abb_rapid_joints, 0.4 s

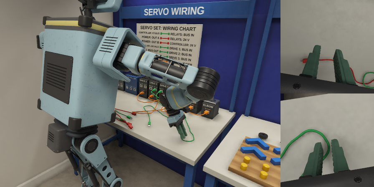R joints 67 76 -100 128 36 -88 150, 262 -446 33, 7 -49 -87, -99 -12 -1, 17. L joints 107 86 -99 126 78 -71 34, 391 400 219, 30 -4 -95, -14 -99 0, 25. Torso joints 498. Base. Camera -540 -809 566, 72 60 -34, 64 -77 2
T_ROB_R: MoveAbsJ [66.6,75.9,-100.1,128.4,35.5,-87.9,150.4], vmax, fine, tool0;
T_ROB_R: g_MoveTo 16.7;
T_ROB_L: MoveAbsJ [106.8,85.9,-99.0,125.7,78.0,-71.3,33.9], vmax, fine, tool0;
T_ROB_L: g_MoveTo 24.7;
Set_torso [497.8];
Set_base [0.0,0.0,0.0];

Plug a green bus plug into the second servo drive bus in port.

T_ROB_R: MoveAbsJ [65.0,74.4,-100.2,125.2,35.1,-86.4,151.9], vmax, fine, tool0;
T_ROB_L: MoveAbsJ [106.8,85.9,-99.0,125.7,78.0,-71.3,33.8], vmax, fine, tool0;
